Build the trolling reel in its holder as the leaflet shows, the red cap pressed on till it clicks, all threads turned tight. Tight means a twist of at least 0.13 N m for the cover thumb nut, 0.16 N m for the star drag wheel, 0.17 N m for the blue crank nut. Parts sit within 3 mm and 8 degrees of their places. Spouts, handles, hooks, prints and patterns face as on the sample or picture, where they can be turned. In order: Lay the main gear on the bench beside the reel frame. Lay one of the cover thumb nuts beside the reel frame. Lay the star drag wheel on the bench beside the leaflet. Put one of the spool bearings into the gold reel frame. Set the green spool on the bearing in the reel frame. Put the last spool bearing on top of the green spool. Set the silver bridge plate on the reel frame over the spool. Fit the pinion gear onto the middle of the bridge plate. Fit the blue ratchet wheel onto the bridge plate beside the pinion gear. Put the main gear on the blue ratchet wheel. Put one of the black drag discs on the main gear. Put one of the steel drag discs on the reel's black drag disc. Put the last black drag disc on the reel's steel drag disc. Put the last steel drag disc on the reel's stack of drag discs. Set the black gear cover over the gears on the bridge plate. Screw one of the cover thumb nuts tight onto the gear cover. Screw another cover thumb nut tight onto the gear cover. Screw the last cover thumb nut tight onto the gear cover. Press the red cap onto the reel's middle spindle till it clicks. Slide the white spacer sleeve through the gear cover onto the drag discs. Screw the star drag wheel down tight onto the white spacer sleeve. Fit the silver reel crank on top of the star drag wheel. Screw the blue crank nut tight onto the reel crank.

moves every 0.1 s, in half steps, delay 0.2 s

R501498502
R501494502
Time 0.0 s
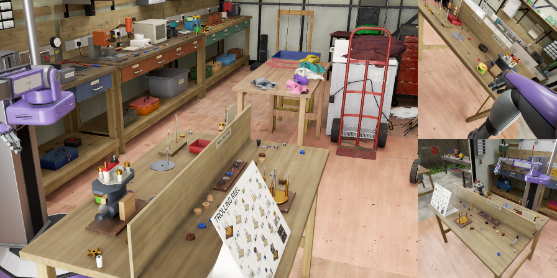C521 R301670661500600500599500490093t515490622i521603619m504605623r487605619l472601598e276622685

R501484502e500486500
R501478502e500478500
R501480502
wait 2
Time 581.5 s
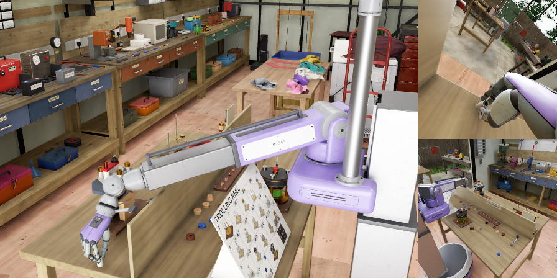C521 R413720553500600500449500414013t515532622i524559622m506560623r491531578l482532570e448664585

Rt502517493i498491498m500492496r500499496l502499496
Rm500492496r500499496
Rt502515494r500499496l502500496
Ri498491497r500499496l502500496
Rr500499496
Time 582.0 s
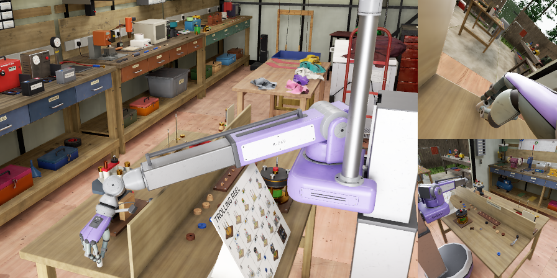C521 R413720553500600500449500414009t515535621i524559622m506559622r491530576l482531567e448664585

Rr500499496l501499496
Rr500499496l500499496
R503494502
R506478506r500499496l500500498
R511456513r500500496l500501498
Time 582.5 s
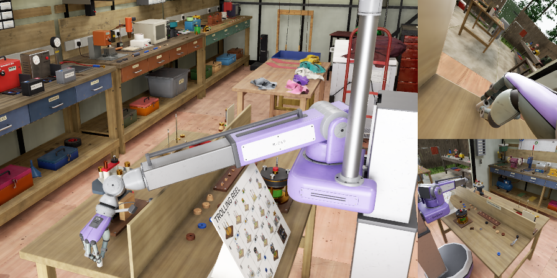C521 R413720553500600500449500414008t515535621i524559622m506559622r492529570l484531560e448664585

R521436531
R530422548
R537414559r500500497
R539410560
R539410563
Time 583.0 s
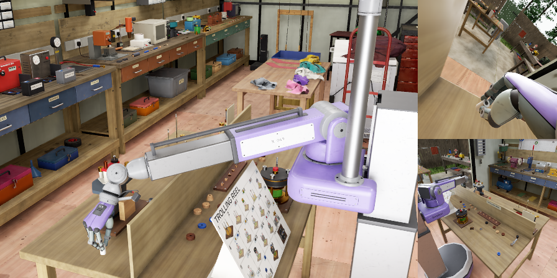C521 R417709558500600500449500414008t515535621i524559622m506559622r492528566l483531557e452654590

R538410562
R535408563
R532406559
R531406558
R529406557
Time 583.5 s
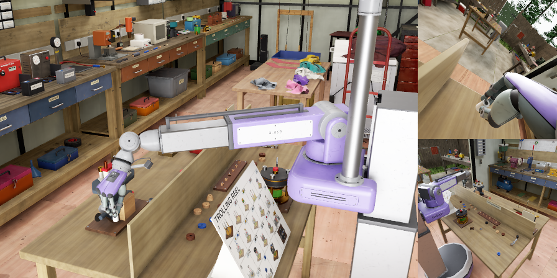C521 R425689572499600500449500414008t515535621i524559622m506559622r492528565l483531557e462635603

R530408560
R531412558
R533432550
R531456537
R522480522
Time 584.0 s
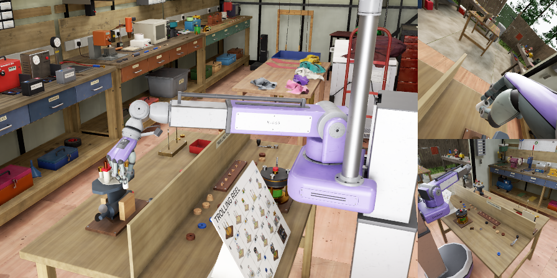C521 R432666586499600500449500414008t515535621i524559622m506559622r492528565l483531557e469616615

hold
hold
hold
B499499500
B495495500
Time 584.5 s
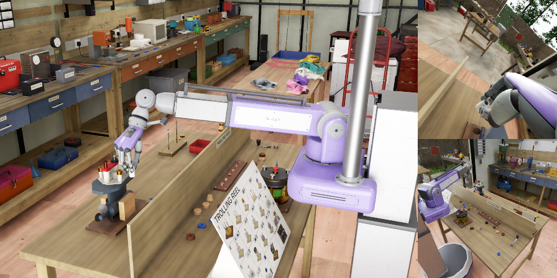C521 R437659593500600500449500414008t515535621i524559622m506559622r492528565l483531557e473612619

B490489500
B484482500
B478476501
B473470501
B469465501
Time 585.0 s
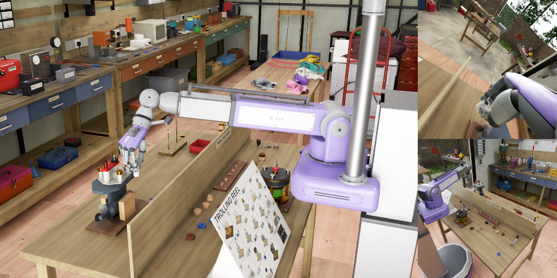C521 R441659595500600500449500414008t515535621i524559622m506559622r492528565l483531557e478612622

B464460500
B460456501
B457453501
B455450501
B452447501
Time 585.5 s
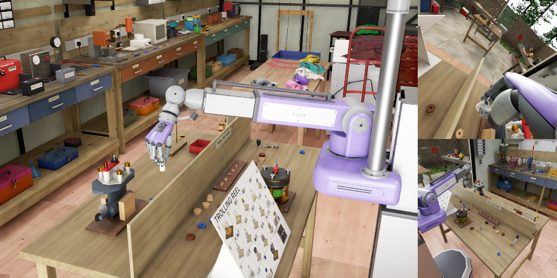C521 R464659606500600500450500414008t515535621i524559622m506559622r492528565l483531557e500612633

B450445501
B449444501
B450445501
B451445501
B452446501
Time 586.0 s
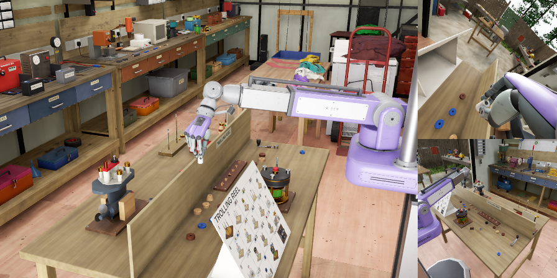C521 R493659621500600500450500413008t515535621i524559622m506559622r492528565l483531557e533612649

B453448501
B455451501
B458454501
B462458501
B467463500
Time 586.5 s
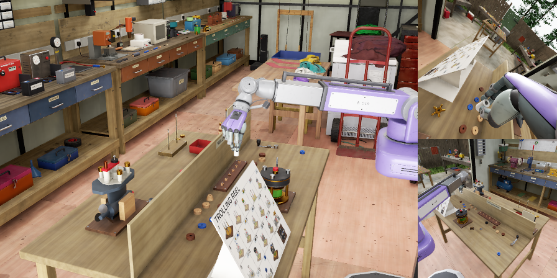C521 R530659639500600500450500413008t515535621i524559622m506559622r492528565l483531557e565612666

B471468500
Rt502514495r500501498 B476473500
B481479501
B486485501
B492491500
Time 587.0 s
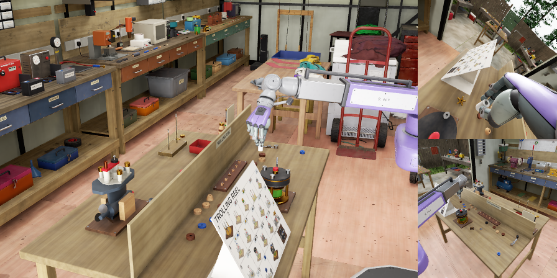C521 R552659650500600500450500413008t515535621i524559622m506559622r492528565l483531557e587612677

hold
hold
hold
hold
hold
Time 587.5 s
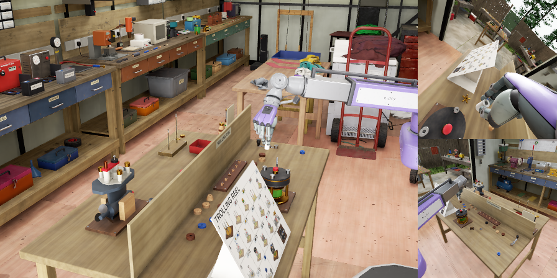C521 R557659653500600500450500413008t515535621i524559622m506559622r492529565l483531557e592612680

R506500506500514500500
R508504510500528500500
R512506512500536500500
R513506513499538502500
R513506513499540502500
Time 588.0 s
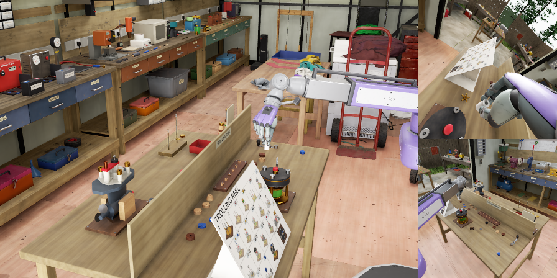C521 R557660654500600500443500418008t515535621i524559622m506559622r492529565l483531557e595612680

R513508513500540500500
R513508513500540500500
R513508513502538501500
R515508514502538501500
R515510514500538500500
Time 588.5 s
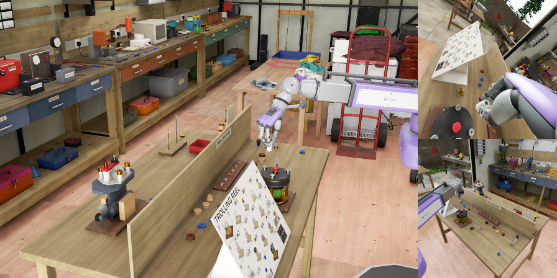C521 R560662656500600500419500441008t515535621i524559622m506559622r492529565l483531557e605614677

R514510516500538500500
R514508516500540500500
R514508516500540500500
R514510516500540500500
R513510517502538501500
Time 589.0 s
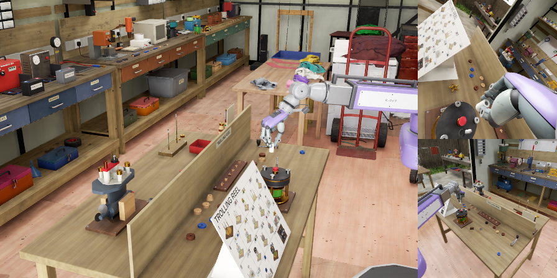C521 R563665660500600500404500471008t515535621i524559622m506559622r492529565l483531557e613617674

R513508517502538501500
R513508517500538500500
R513508517500538500500
R514508516500538500500
R512508515500540500500
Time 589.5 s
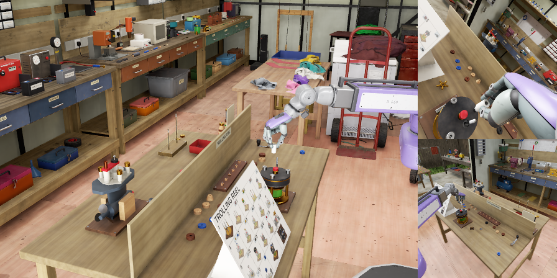C521 R565667664500600500400500504008t515535621i524559622m506559622r492529565l483531557e618619670

R513508513500540500500
R513508510502538501500
R514508508501536498500
R510508506501534498500
R507504504500522500500
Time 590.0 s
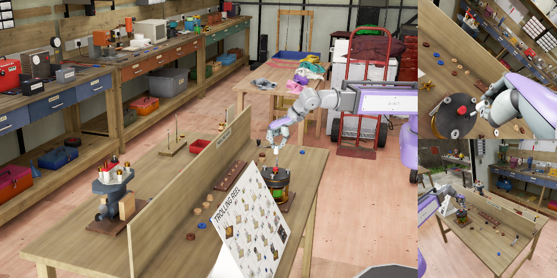C521 R568670667499600500407500537008t515535621i524559622m506559622r492529565l483531557e621621665

hold
hold
R501498503
hold
R501504503
R502514501
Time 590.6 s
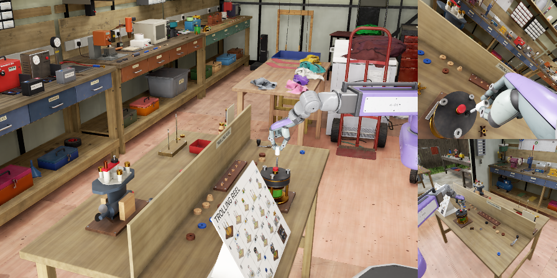C521 R569671667500600500414500551008t515535621i524559622m506559622r492529565l483531557e620622662

R502520501501500498500
R500518500
R500512500
R502504501
hold
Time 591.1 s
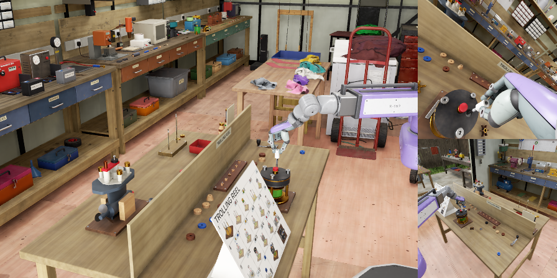C521 R569675667501600501414500551008t515535621i524559622m506559622r492529565l483531557e620625662

hold
R503522502
R503544502
R503560502
R502558504
